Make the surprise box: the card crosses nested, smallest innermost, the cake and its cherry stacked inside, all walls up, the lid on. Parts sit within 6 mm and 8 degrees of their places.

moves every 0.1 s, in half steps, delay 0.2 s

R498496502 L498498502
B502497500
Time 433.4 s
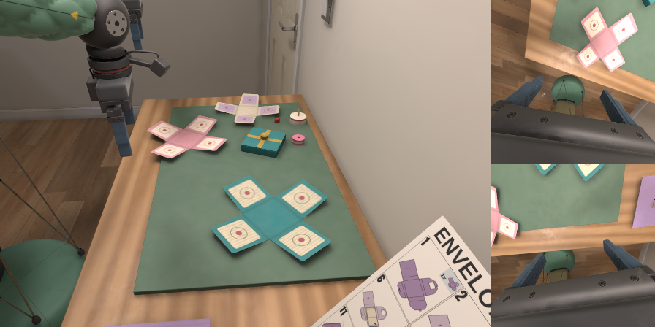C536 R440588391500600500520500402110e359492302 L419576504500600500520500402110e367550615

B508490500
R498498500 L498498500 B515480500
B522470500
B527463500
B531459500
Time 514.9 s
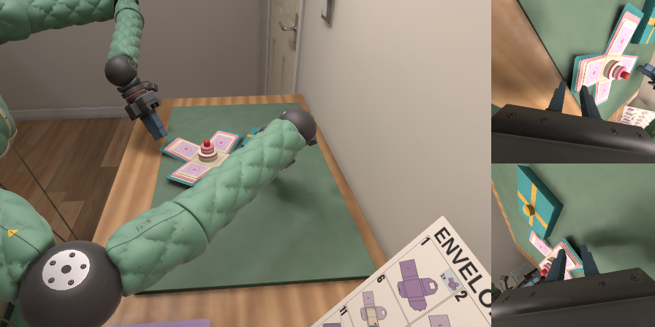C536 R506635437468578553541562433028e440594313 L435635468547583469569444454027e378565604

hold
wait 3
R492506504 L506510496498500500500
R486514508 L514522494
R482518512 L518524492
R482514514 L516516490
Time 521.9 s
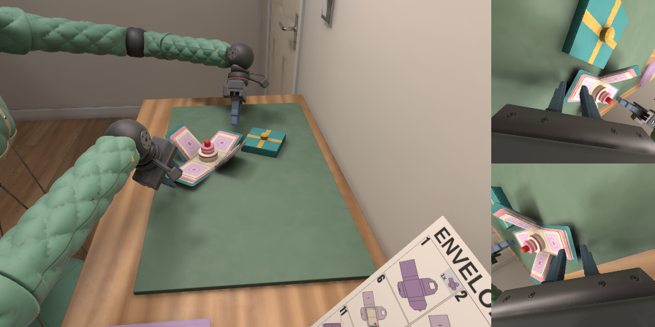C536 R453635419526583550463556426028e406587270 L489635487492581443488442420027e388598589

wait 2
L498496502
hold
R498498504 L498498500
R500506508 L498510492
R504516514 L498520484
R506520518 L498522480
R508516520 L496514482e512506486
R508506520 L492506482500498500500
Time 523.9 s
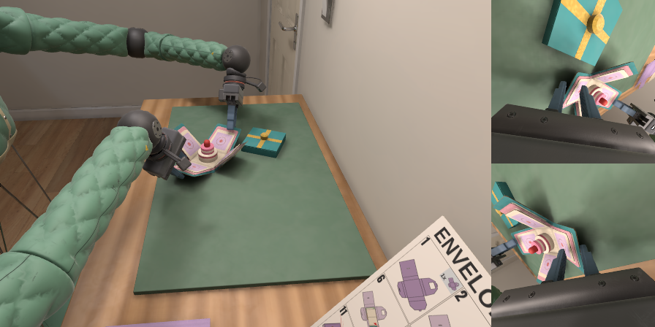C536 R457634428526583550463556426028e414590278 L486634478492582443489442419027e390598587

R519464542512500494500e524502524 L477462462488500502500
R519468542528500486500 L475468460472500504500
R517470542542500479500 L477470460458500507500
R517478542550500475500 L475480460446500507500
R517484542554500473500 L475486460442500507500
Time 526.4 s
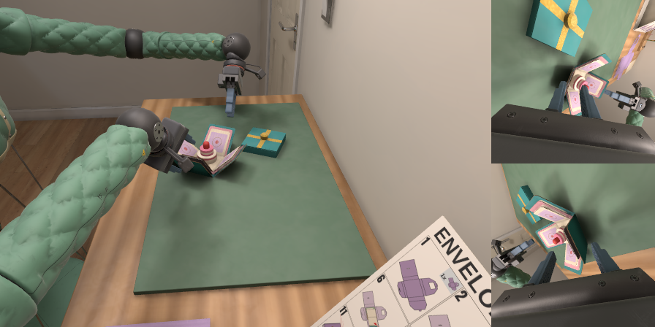C536 R460622424520572567452567443068e406584269 L486621479492572431492431428027e388599589

R546512477523510568500 L544496483542470497500
R544512479523510568500 L542496485542470497500
R544510481523510566500 L542494485540470497500
R542510487523510564500e523546534 L542494487540470499500
R534512501519510558500e525544536 L542494487540470499500
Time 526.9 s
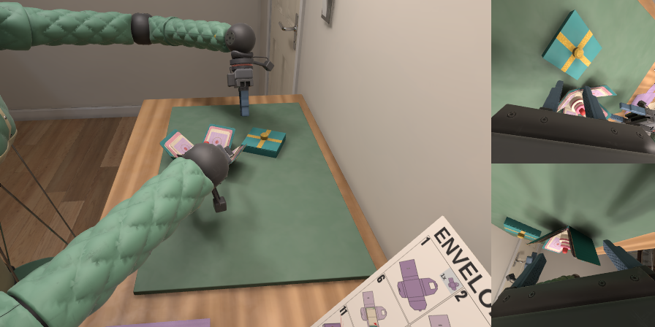C536 R474627417483555582414531461109e407593272 L499621475507593464515463408038e403580579

R520518520515508546500e529546542 L542494487540472499500
R503520542508504526500e527540540 L536500489536474497500
R489522556e529532540 L530506490532478497500
R481518556 L516514496518488500500
R481514548500500498500 L504516498508496500500
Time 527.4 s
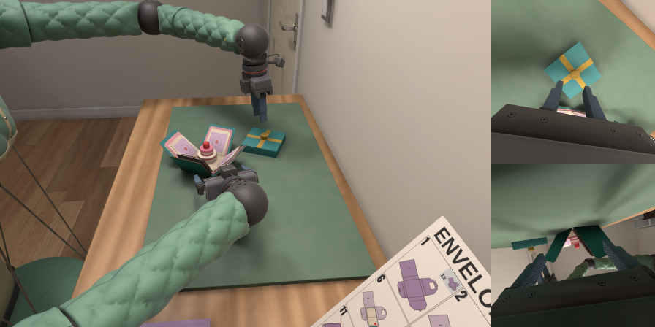C536 R481632421471534589405500469109e412601280 L510621472513599500539495408038e416568563

R488506528 L498512504
L496504500
hold
hold
hold
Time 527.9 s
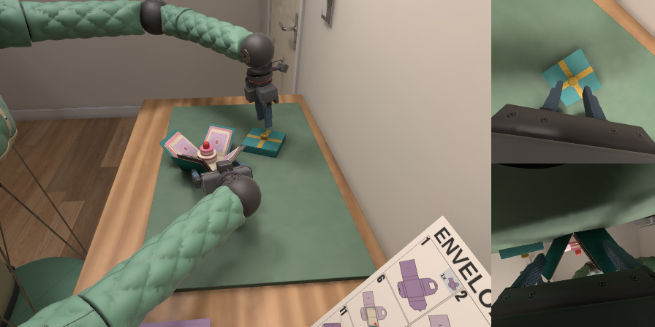C536 R478635429471534589405500469109e414603282 L512624471513599506542500409038e417568560

R498496502
hold
hold
hold
hold
L496480500
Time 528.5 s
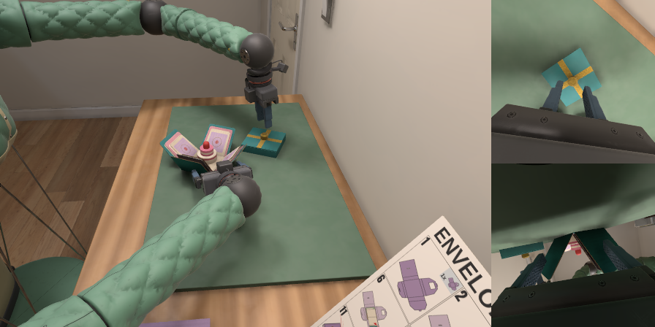C536 R478635429471534589405500469109e414603283 L512624471513599506542500409038e417568560

L490462498498502500490
L476450496492510502500
L458452497486522504500
L440472497480538506500
L426492495472550506500
L420506495468556508500
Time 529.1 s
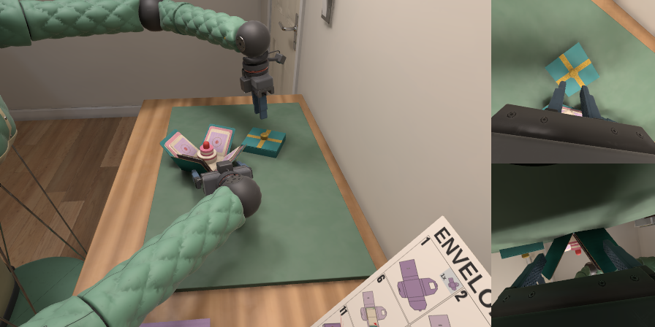C536 R478635429471534589405500469109e414603283 L507616470511599500535496406028e415566564

L418504495468558509500
L416504493468558511500
L416506493468556511500
L428512497474548508500
L444520499480536506500
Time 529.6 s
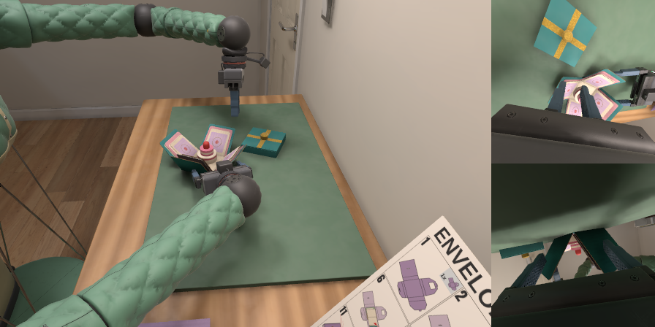C536 R478635429471535589405500469109e414603282 L488616469498596472489472404028e405576578

L468530501488520504500
L488532500
L496520500
hold
L498498502
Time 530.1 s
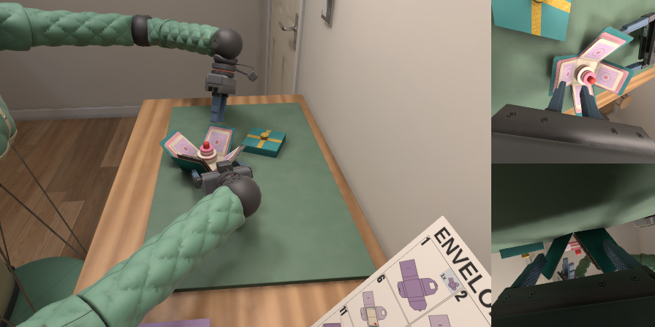C536 R478635429471535589405500469109e414603283 L477623468485591461467458416028e399586582

hold
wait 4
L500504506
L502512510
L502516510
L502514508
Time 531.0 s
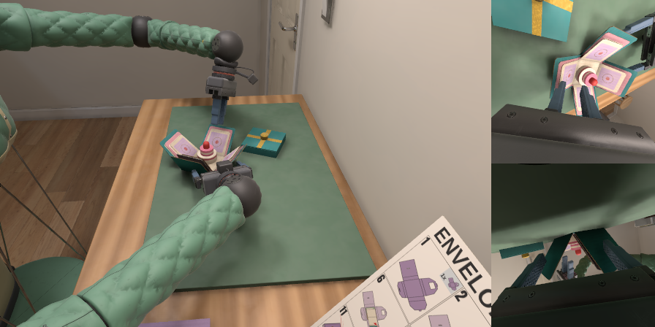C536 R478635429471534589405500469109e414603283 L477624469485591461467458416028e399587582

L500510502
L498504498
L496500496
L496500496
L496500498
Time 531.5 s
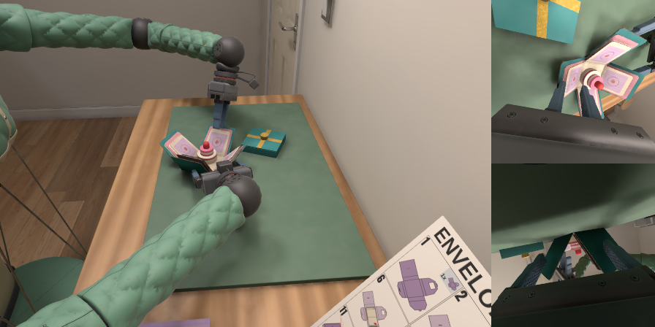C536 R478635429471535589405500469109e414603283 L478627469485591461467458416028e399588582

L496498500
L496488500
L496480500
L496474496
L496474494
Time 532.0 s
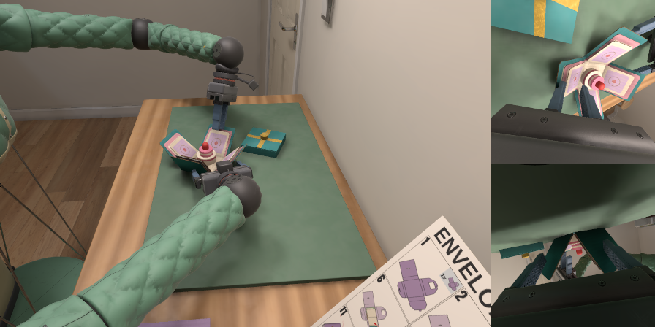C536 R478635429471534589405500469109e414603283 L477627469485591461467458416028e399588582

L496482496
L496492500
hold
hold
hold
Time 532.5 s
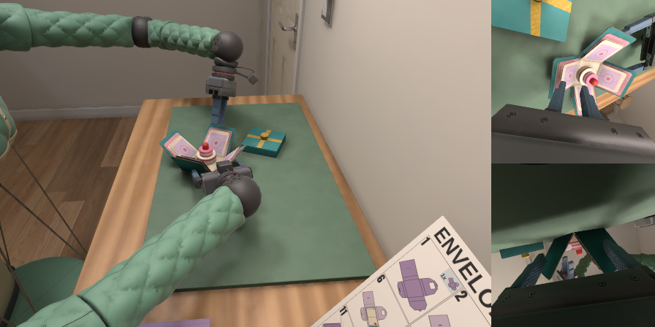C536 R478635429471534589405500469109e414603283 L477623468485591461467458416028e399586582

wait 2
L500506506
L502516512
L502518512
L500512506
L498506500
L496504496
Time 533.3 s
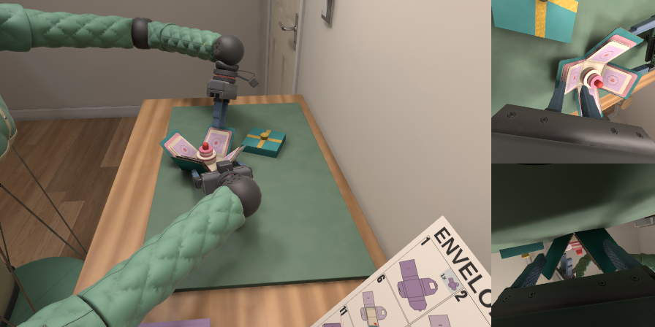C536 R478635429471535589405500469109e414603283 L477626469485591461467458416028e399588582

L496502494e510502488
L496502494e510502488
Le508502490
L496498500
L498488502
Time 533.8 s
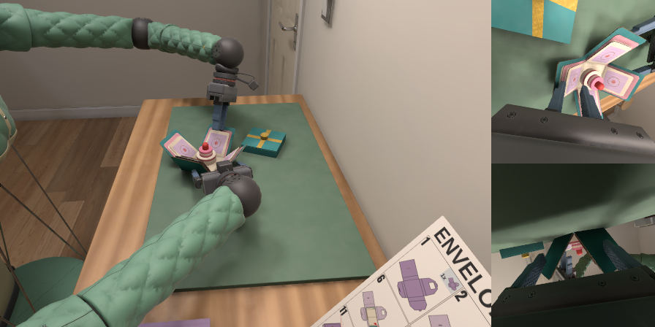C536 R478635429471534589405500469109e414603283 L477628468485591461467458416028e399588582

L498480502
L496472500
L494472496
L496480496
hold
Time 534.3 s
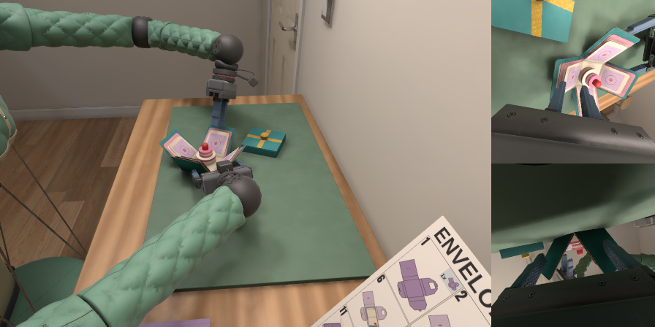C536 R478635429471534589405500469109e414603283 L477624467485591461467458416028e399586582

hold
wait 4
L498506506
L500516512
L502522516
L504520514
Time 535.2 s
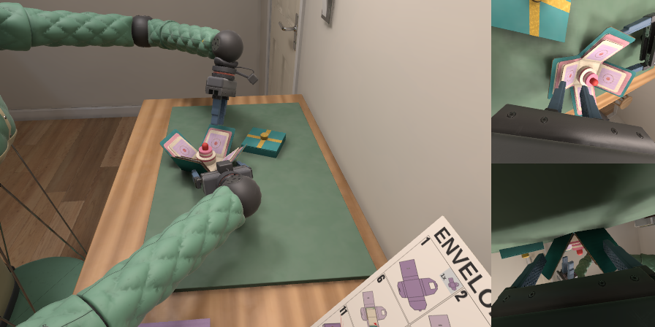C536 R478635429471534589405500469109e414603283 L477624468485591461467458416028e399587582

L500514506
L498506498
L496502494
L494502494
L494502496
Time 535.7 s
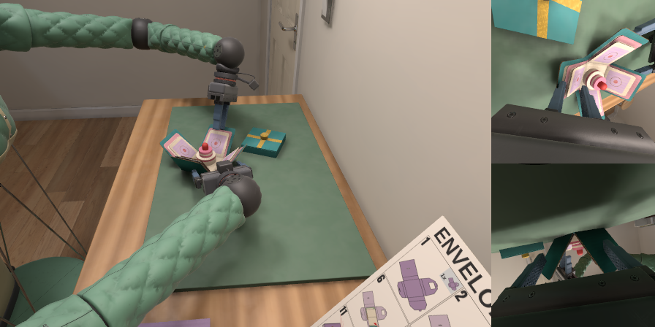C536 R478635429471535589405500469109e414603283 L478628469485591461467458416028e399588582

L496502496
hold
hold
L498488504
L498478506
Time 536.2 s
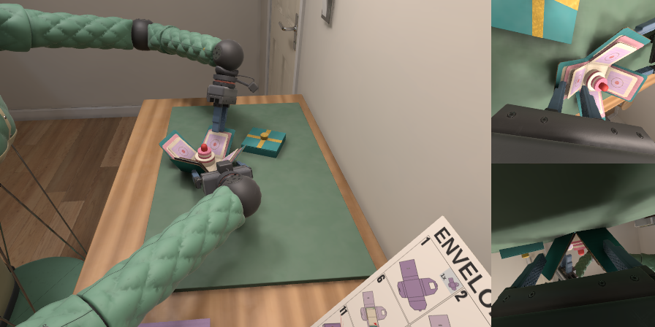C536 R478635429471535589405500469109e414603283 L477629468485591461467458416028e399589581

L498470504
L496468498
L496476496
hold
hold
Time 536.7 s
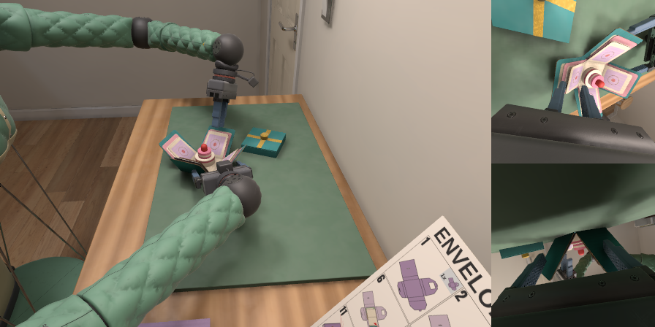C536 R478635429471534589405500469109e414603283 L477624468485591461467458416028e399586582

hold
L498498502
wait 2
L498480502
L504464502502498500510
L528464504512480496500
L556478503522460494500
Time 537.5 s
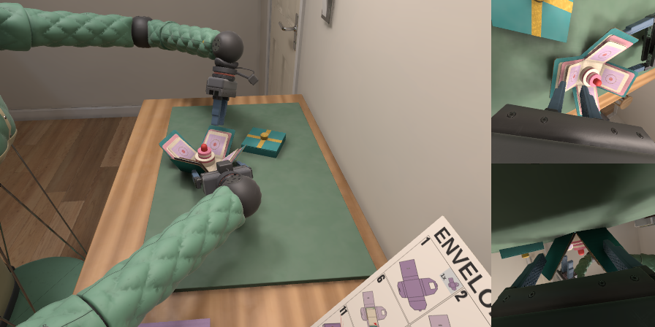C536 R478635429471534589405500469109e414603283 L477622468485591461467458416028e400585582

L576492505528448492500e541458459
L584500509530444492500e545452453
L584502511532442489500e547458445
L582500513534440489500e551460435
L578500511532440489500
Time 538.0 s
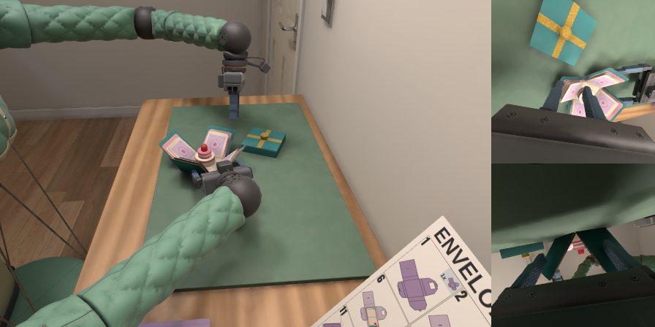C536 R478635429471534589405500469109e414603283 L494619469502598478501478402038e409573573

L572504511530446490500
L550516509522462492500
L522526506
L504522504
L498506502500500500500
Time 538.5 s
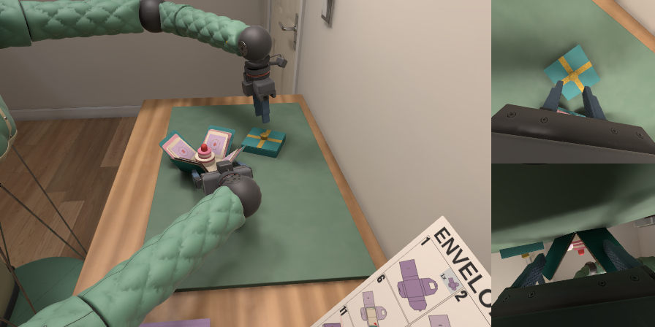C536 R478635429471534589405500469109e414603283 L511621471512599504540499408038e417567561

hold
hold
hold
hold
hold
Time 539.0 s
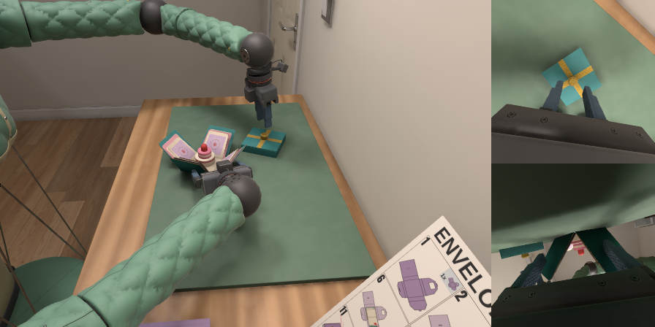C536 R478635429471534589405500469109e414603282 L512624471512599506542500409038e417568560

hold
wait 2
Le508484488
Le510462486
Le510450488
Re506510510 Le508452484
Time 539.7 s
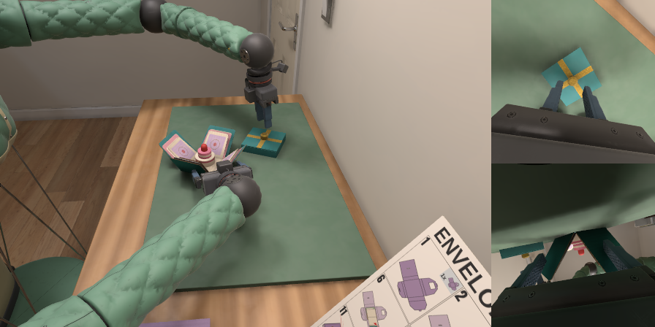C536 R478635429471534589405500469109e414603283 L512624471512599506542500409038e417566560

Le510464482
hold
hold
hold
hold
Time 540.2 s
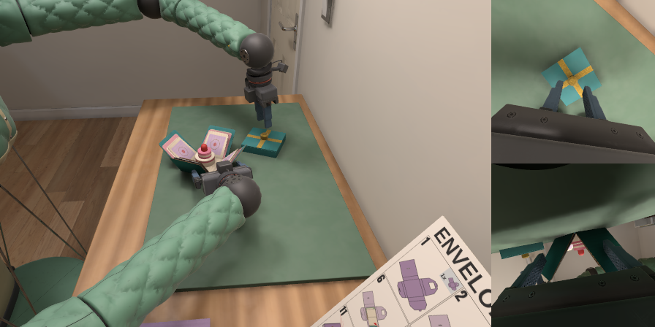C536 R478635429471534589405500469109e414604283 L512624471512599506542500409038e418554560

hold
R504490484 L494496502498500500490
R509482462 L492496502496502500500
R519468438e488480482 L488496504494506500500
R521456428500498498460e488474480 L484496504492510500500
R515448442500484482460e502478494 L478496506488512500500
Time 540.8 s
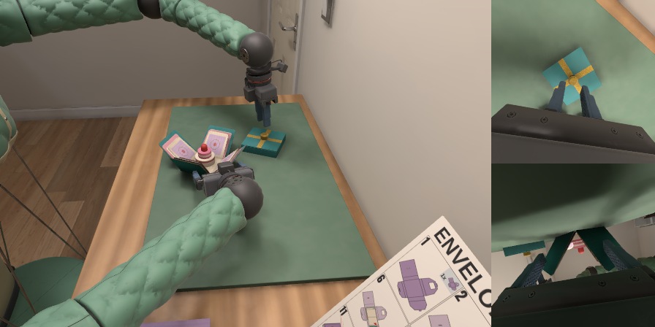C536 R480633425471535589405500469109e412603281 L511624471512599504541499409028e417555561

R504452470499468464460e522486514 L474498508484514500500
R498450490497458452460 L474496510482516500500
R494448500497454446474 L472498510482516502500
R492448506497452446500 L470496506482516502500
R490452512499452444500 L468494507482518502500
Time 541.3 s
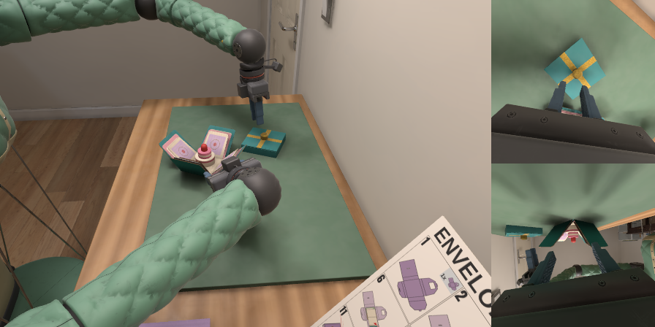C536 R483622413463542583414520452069e413596278 L506624473512599492531489406028e412558569

R488462516497454446500 L468494507482518500500
R486470522497452446500 L468494507482518500500
R484478528497452446500e541488541 L468496507480518502500
R483486534499452446500e539486539 L470496508480518502500
R481496540497454446500e535492537 L470494510482516502500
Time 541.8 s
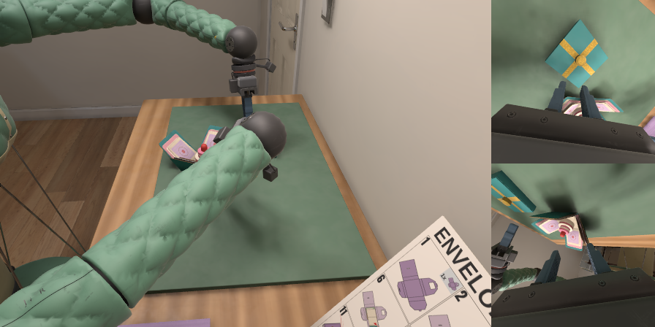C536 R480612417458566563465552422052e423590287 L498623474508596473515473405028e404566580

R479504544497454444500 L468494509482516500500
R479506548497454444500 L468494509482518500500
R479508550499452446500 L466494509482518502500
R479506550499454448500 L468494507482516502500
R481506550497454446500 L470494506482516502500
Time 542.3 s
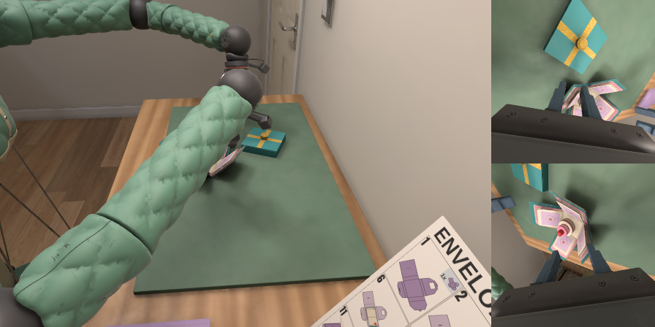C536 R476612427472584546527553419052e430589295 L491622476501590457501457410028e397572587

R481506552497454444500 L470498506482518500500
R481506552499454444500e525498538 L472500508482516500500
R481506552499454446500 L480508506488512500500
R481506550499454448500 L486514504
R483518544497460456500 L492518502
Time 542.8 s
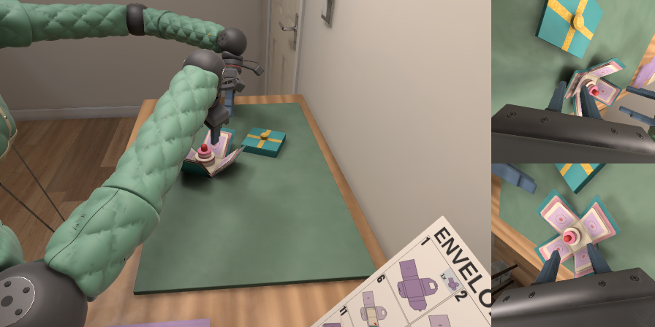C536 R471615440498592538576526441052e435588302 L484622478493583444489444418028e391579592

R487534532499472466500 L496516500
R492544518500484480500 L500510500
R496544506 L500506500
R498526500 L498502500
hold
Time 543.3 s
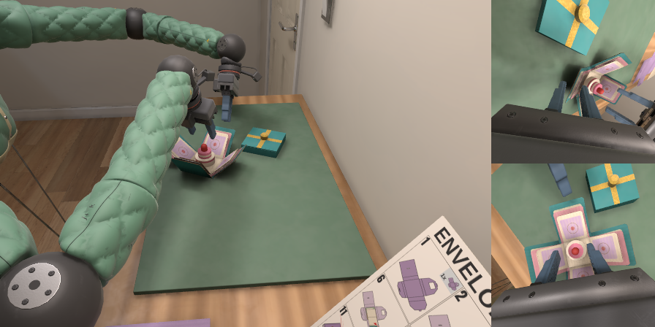C536 R469622449516591539593499464052e436592305 L483627479492582444488443419028e391582592

hold
hold
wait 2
R500498498 L500498498
hold
hold
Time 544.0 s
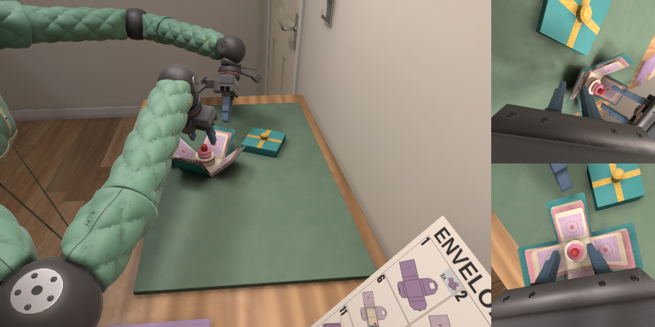C536 R469625449516591539593499464052e436593305 L483627478492582444488443419028e391582592

R498496500
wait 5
R498510500
R496524498
R496536498500502502500
R498538498e496518502
